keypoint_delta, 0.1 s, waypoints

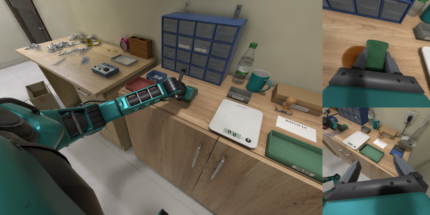R 466 174 -10, 7 51 86, 97 -24 6, 94. L 140 409 555, 49 58 65, 80 0 -60, 47. Camera 430, 0 68 74, 100 0 0

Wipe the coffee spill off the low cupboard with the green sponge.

R500500501 L478503517496502502503501496
